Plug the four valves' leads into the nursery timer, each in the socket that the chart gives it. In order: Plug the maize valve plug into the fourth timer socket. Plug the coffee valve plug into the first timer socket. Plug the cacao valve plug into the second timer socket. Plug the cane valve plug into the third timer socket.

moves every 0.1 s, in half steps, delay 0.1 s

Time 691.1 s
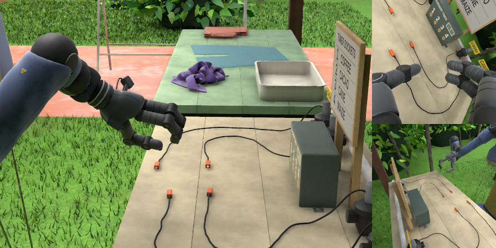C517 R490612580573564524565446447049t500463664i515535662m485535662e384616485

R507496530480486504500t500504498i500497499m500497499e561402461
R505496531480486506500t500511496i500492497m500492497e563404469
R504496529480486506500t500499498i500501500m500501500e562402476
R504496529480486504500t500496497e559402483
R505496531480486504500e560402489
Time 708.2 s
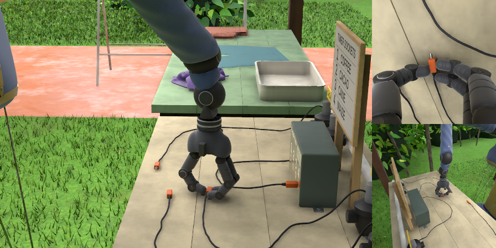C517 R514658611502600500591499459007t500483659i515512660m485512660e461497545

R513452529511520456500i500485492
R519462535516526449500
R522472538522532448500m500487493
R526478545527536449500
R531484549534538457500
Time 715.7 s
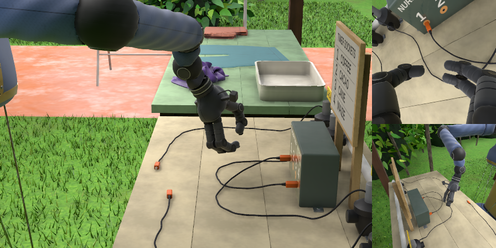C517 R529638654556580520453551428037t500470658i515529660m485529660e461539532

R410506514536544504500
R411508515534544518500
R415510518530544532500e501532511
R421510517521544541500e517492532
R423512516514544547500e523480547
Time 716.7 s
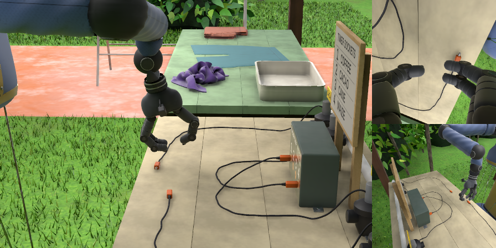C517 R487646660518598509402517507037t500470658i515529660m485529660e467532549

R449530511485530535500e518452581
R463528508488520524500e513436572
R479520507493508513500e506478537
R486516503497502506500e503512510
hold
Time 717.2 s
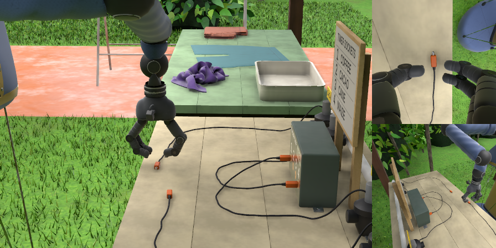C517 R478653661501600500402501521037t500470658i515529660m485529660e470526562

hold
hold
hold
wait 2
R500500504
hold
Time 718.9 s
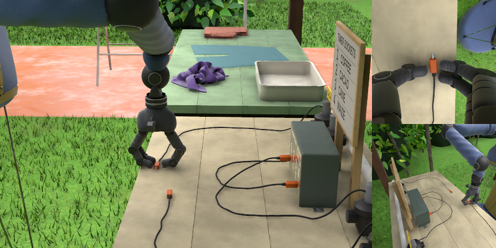C517 R478661662500600500402500521019t500477658i515519660m485518660e471532564

Rt500504500i500495500m500495500
Rt500504500i500495500m500495500
Rt500504500i500496500m500496500
R498502501t500504501i500496501m500496501
R498500501t500499500i500500501m500500501
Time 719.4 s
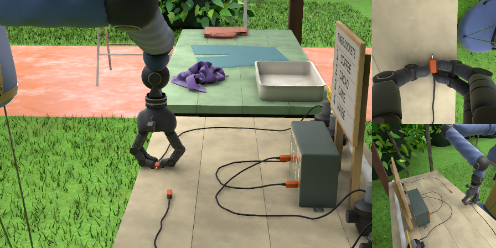C517 R478661662500600500402500521009t500482659i515513660m485513660e471532564

R500490500t500506497i500495498m500495498
R504478498501498497500t500513492i500489494m500489494
R515458494506492486500t500518490i500485492m500486492
R527446488510484472500
R539450479513474459500m500487493
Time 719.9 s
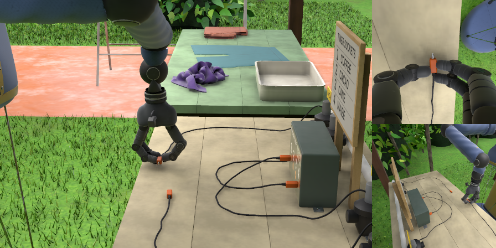C517 R482653660510599504402510515006t500483658i515513660m485511659e469526558

R545462474512466451500t500517490i500485492e479470423
R553470472508460446500m500486493e478480424
R558476474502458447500e478492428
R565482473492454450500e480492441
R571484472485452454500e481490447
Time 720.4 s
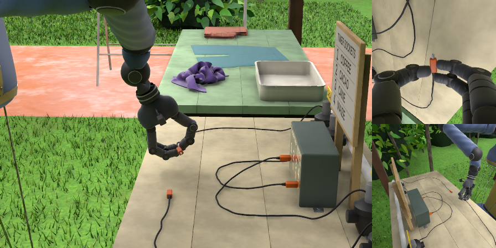C517 R498646653548586518416551481006t500483658i515513660m485510660e464519542

R577488471476452463500e484482461
R582490468467452472500
R585492469459452483500
R586496470456452489500
R587496472455452497500e502454530
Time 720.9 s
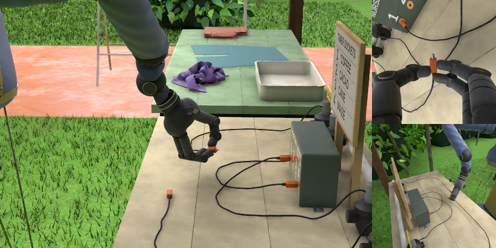C517 R520644645558580517448552433006t500483658i515513660m485510660e463510540

R586500470455454501500e505452545
R587502472458454502500e507462548
R588504474462456500500e508494532
R581506478470464498500e509524513
R566510483478474498500e509526513
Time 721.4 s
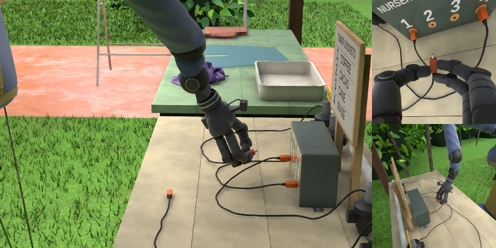C517 R543646637552585509481522404006t500483658i515513660m485510660e464504549

R545510492487486498500e507518514
R527504499495494498500
R512500501
R503498501499500498500
hold
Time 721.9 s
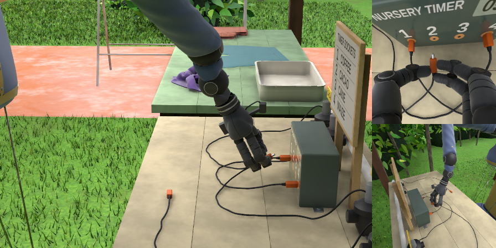C517 R551647635552585508488517402006t500483658i515513660m485510660e465506551

hold
R501500502500498509500
R504500503502498517500e502524490
R508502503501498524500e503544485
R509506500502496529500
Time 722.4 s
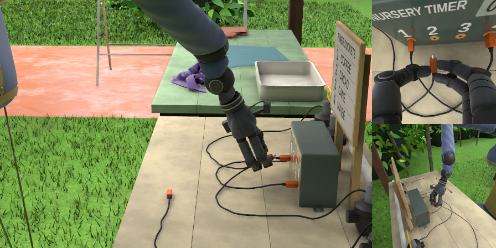C517 R551648635543590509488516402006t500483658i515513660m485510660e466510550

R510504502503496528500
R508502503503496528500
R510502502502496529500
R512502501502496529500
R514504501502496526500
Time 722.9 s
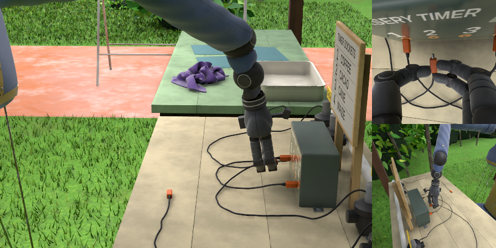C517 R554650635518598513487516402006t500483658i515513660m485510660e468514556

R515504499504498525500
R516504501502498521500
R517500502501498515500
R514498504500498509500
R512498501
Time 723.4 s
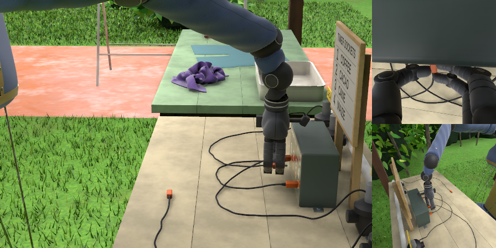C517 R558651635501599516487516402006t500483658i515513660m485510660e470519566

R510498502
R512498501
R512498501
R512498501
R512498501
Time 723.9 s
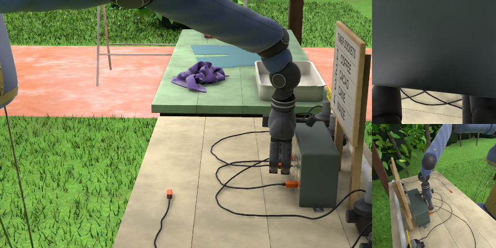C517 R561651634501599516487516402005t500484658i515513660m485510660e471521570

R514498501
R516496501
R518496500
hold
R510498502
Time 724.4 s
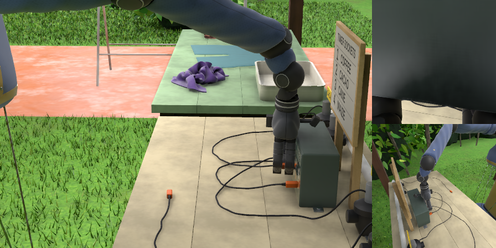C517 R563651634501599516487516402005t500484658i515513660m485510660e471522572

hold
hold
R501496502
R496496502
R495498503
hold
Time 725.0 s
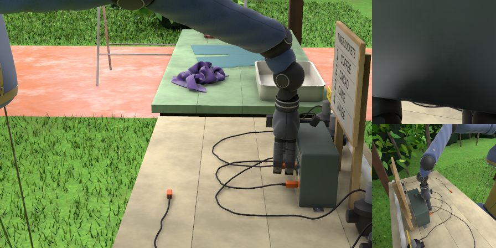C517 R563651634501599516487516402005t500484659i515513660m485510660e471521571

hold
R499496503t500516490i500486492m500488493
R504498503t500509495i500493496m500496497
Rt500501499i500502499m500504499
Rt500498500i500504500m500507500
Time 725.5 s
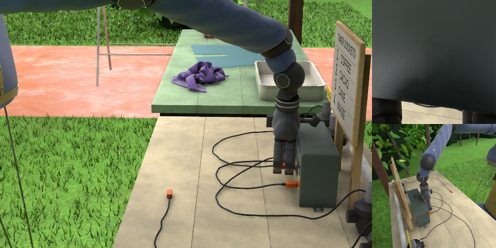C517 R563651634501599516487516402007t500483658i515514660m485512660e471521572

R503498501t500497500i500504499m500507500
Rm500505501
Rm500501500
Ri500501500
R497496499m500499500
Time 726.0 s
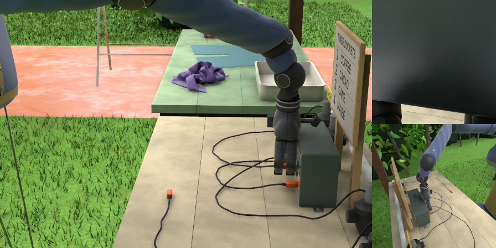C517 R564651634501599516487516402015t500481658i515518660m485518660e471521572

R497496499i500500501
Rt500501500
R498496501
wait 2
R492486502t500491501i500509500m500509500
R484474499t500486500i500514499m500512500
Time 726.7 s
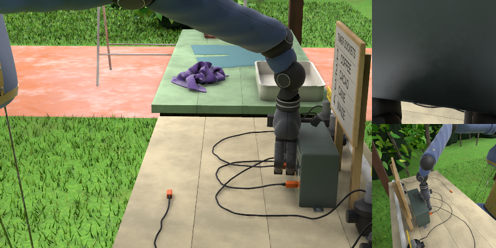C517 R563650634501599516487516402018t500479659i515520661m485519660e471520571

R465460494499498494500t500489500i500511499m500510500
R446456488499494485500t500496499i500504500
R436460482496488471500e472468383
R435472484495482460500t500501500e467482377
R437482484494478454500e465476396
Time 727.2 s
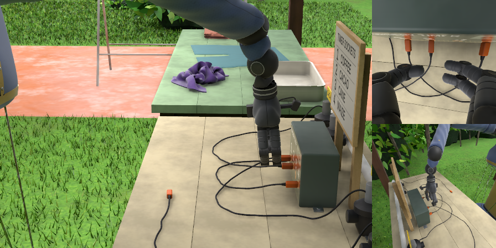C517 R551641630520597513498514401038t500469658i515530660m485529660e465510547

R438486485492476450500
R435492484487474450500
R432494482484472452500
R424496477479468457500
R418500473474464464500e479500452
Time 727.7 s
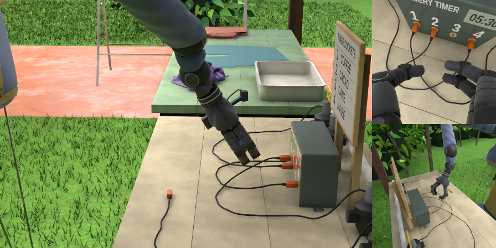C517 R534639625556582512526496404037t500469659i515529660m485529660e457502531

R413504469467458481500e478506450
R412506467462454500500e481484469
R416508470462452518500e485458492
R421510474464452530500e489446508
R425516474466452538500
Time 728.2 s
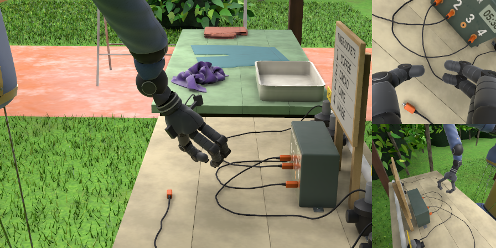C517 R512641616550586510564471428037t500469659i515529660m485529660e453494526

R431516473469454544500
R436520473473456548500
R439526474479458550500
R446530479485466544500
R455530483487474536500e519500544
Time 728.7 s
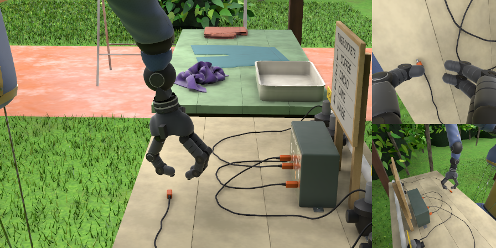C517 R494648609512599503593490465037t500470659i515529660m485529660e454488532

R468528490492484524500e518494547
R480520497496492514500e512492536
Re507498521
R496502500
hold
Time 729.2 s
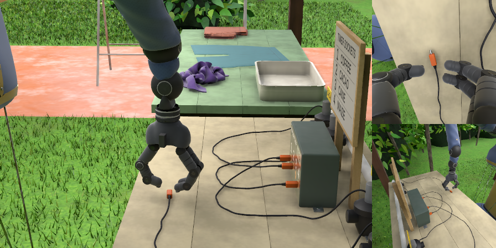C517 R488653607500600500596500472037t500470659i515529660m485529660e456486540

hold
hold
hold
R500498504
R500498504
R500498504
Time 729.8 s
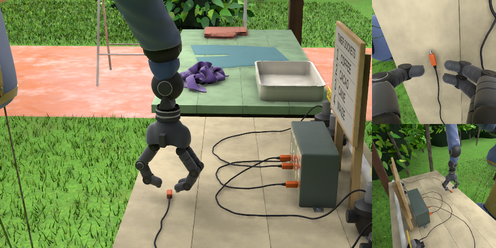C517 R489653607500600500596500472037t500470659i515529660m485529660e456487540

hold
hold
R496514502t500503500i500497500m500497500
R495528503t500505500i500495500m500495500
R495530503i500495500m500495500e511524508
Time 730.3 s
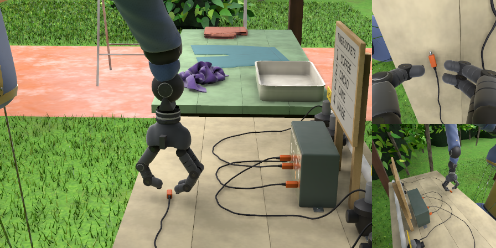C517 R488656608500600500596500472032t500472659i515527660m485527660e457489540

R498524501t500503500i500495500m500495500e509516509
R498518501t500502500i500495500m500495500e508514507
R496512502t500502500i500495500m500495500e505514502
R497506504t500503500i500495500m500495500e503508501
Rt500504500i500495500m500495500
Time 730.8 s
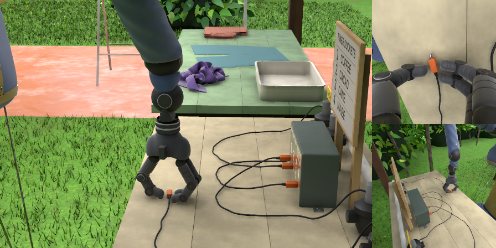C517 R488661608500600500596500472021t500476658i515519660m485519660e459491542

Rt500504500i500495500m500495500
R498502501t500504500i500495500m500495500
Rt500504500i500495500m500495500
Rt500504500i500496500m500496500
Rt500499500i500499500m500496500
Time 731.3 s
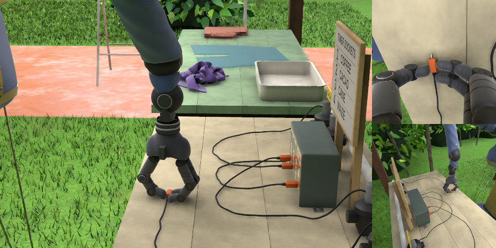C517 R488661608500600500596500472009t500481658i515513660m485513660e459491542

Ri500501500m500495500
R499494503t500504499i500497499m500498499
R499482503t500511495i500492496m500494496
R507462505502504490500t500517491i500487493m500489493
R520446508505512475500t500517490i500486492m500487492
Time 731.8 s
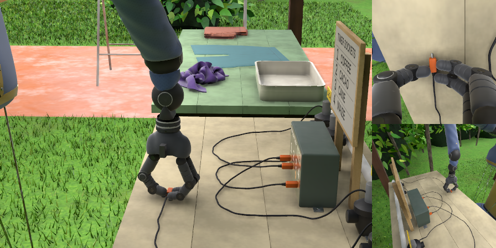C517 R489657608502600500596498471006t500483658i515512659m485511659e457489541

R531446511509522461500i500486493m500487493
R539458513515532451500
R547468516519538447500e486546426
R553474515525542448500i500485493e490570426
R560482516529546456500
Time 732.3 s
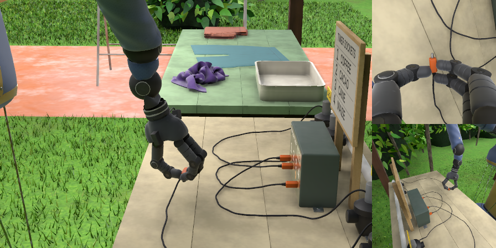C517 R502647611543590507576468443005t500484657i515512660m485510659e453492527

R567484519533548464500
R576486523538550478500e498588449
R582492522541552492500e496602446
R586496518540554504500e500580470
R587498520538554512500e509554500
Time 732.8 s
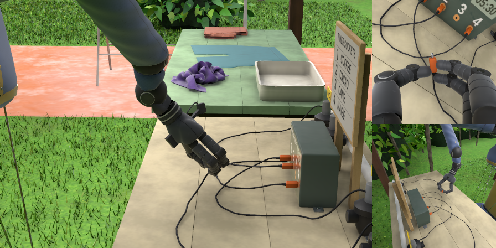C517 R522644616559580509535485408005t500484657i515512660m485510659e453511519

R588498521535552515500
R588502521532550517500
R582506518527544513500
R570508513522534507500
R552508509514522501500
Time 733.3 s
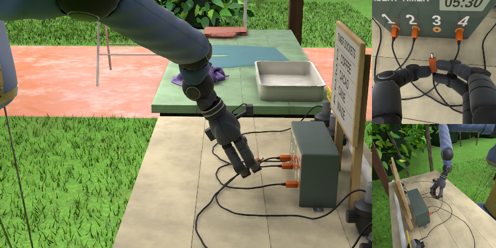C517 R545646620552585508494514401005t500484657i515512660m485510659e458522524

R536506504507512501500
R518504504
Rt500513493i500488494m500490495
Rt500511494i500489494m500491495
R498496501
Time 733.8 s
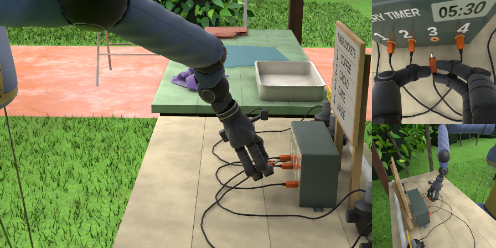C517 R550647620552585508489517402005t500484658i515512660m485511660e459525526

Rt500512494
hold
R499498503500502500500
R501498502498502510500
R504500503499502519500
R508502503497500524500i500488494m500490494
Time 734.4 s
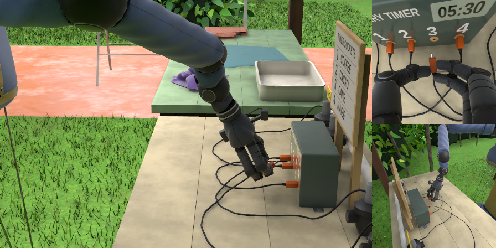C517 R550648620548587508487516402005t500484658i515512660m485511660e460524529

R508506503494500528500m500490495
R508504503495502530500t500513493
R508502503495502530500t500514492i500487493m500488494
R509504500495502530500t500516491i500485492m500487492
R510504502497502529500t500517490m500486492
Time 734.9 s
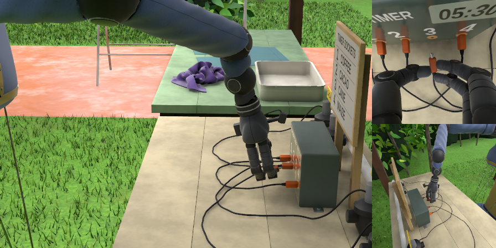C517 R552650620525597505483509402005t500484658i515512660m485511660e465524542

R513504502496502527500t500515492i500486493m500488493
R514502501495502525500t500513493i500487494m500489494
R516502501495502521500t500514492i500486493m500488493
R516502501497500515500i500487493m500489494
R514500501498500510500t500512494i500488494m500490495
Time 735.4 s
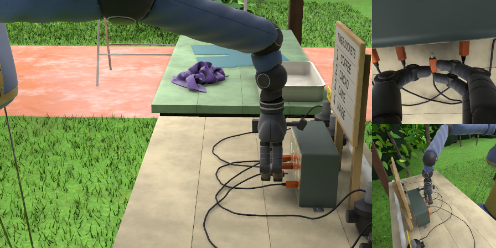C517 R556652619503600502480502402005t500484658i515512661m485511660e470527559

R510498502
R510498502
R513498502
R513498502
R510498502
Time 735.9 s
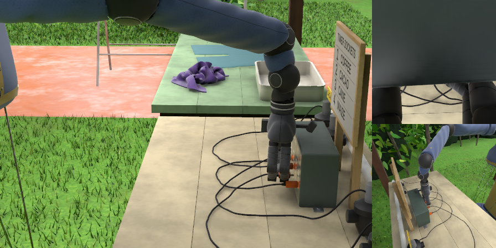C517 R559652619500600502480502402005t500484658i515512661m485511661e471528565

R512496501t500513492i500487493m500489493
R514496501t500515491i500486492m500487492
R516498501t500516491i500484492m500486492
R518498500t500517490i500484491m500486492
hold
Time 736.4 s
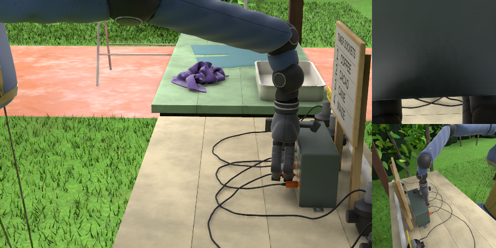C517 R562652619500600502480502402005t500484658i515512661m485511660e471529568

R509498500
hold
hold
R500498500
R494498501
hold
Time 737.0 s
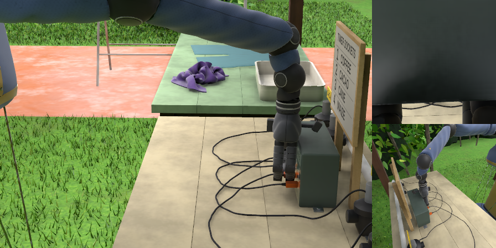C517 R562652619500600502480502402005t500485658i515512661m485511660e471529567

hold
R499498503t500516490
R503498501t500512493i500489493m500491494
Rt500503498i500498497m500500498
R503496501t500497500i500504499m500506499
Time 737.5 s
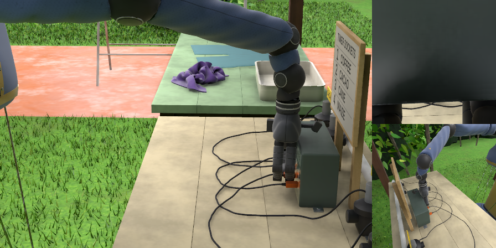C517 R562652619500600502480502402005t500484658i515513661m485511660e471529567

R503494501t500497501i500505500m500506500
R502488499t500497501i500504500m500505500
R498480501
R496476502i500503500m500501500
R496482502i500501500m500499500
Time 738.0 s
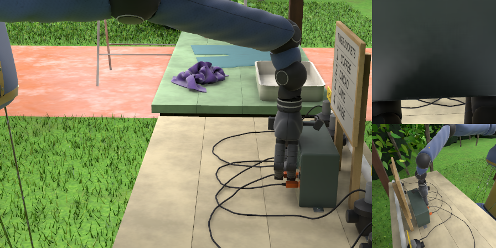C517 R563649619500600501480501402015t500481659i515518660m485518660e471527567

Ri500499500m500499500
Rt500501500
R497498504
hold
hold
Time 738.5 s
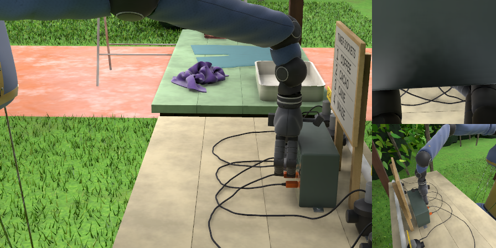C517 R562648619500600502480502402014t500481659i515517660m485517660e471526567

hold
R496496502
hold
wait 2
R494486501t500491500i500508500m500508500
R486470503t500483500i500517500m500517500
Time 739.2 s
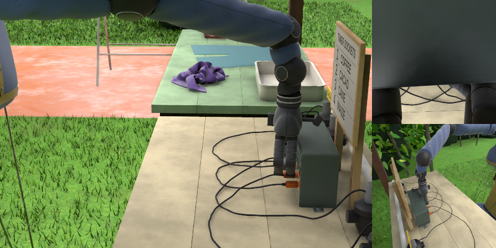C517 R562647619500600502480501402014t500481659i515518660m485518660e471526566

R472444503500500496500t500481506i500524512m500524512
R458430502501500493500t500483512i500515511m500515511
R448428500501500486500t500490511i500508508m500507508
R441434504504500478500i500504504m500504504
R437438504506500468500t500498502
